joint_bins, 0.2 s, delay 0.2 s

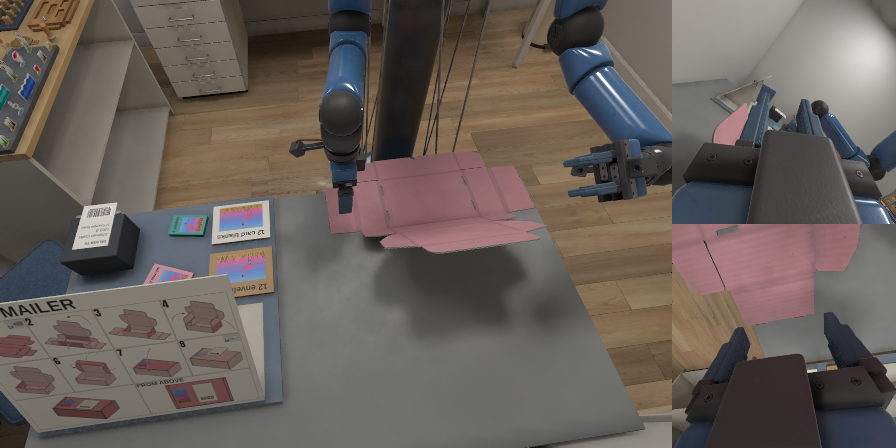R joints 11 -8 111 0 -103 -101, 380 -275 108, 0 0 -100, 100 -1 0, 94. L joints 9 14 71 105 -89 -64, 555 77 311, 19 -94 26, -86 -4 50, 36. Torso joints 796. Base. Camera 848 -333 761, -50 4 -86, 13 99 -2

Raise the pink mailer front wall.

126 128 126 131 130 130 168 128 119 144 112 135 135 0 128 128 128 128
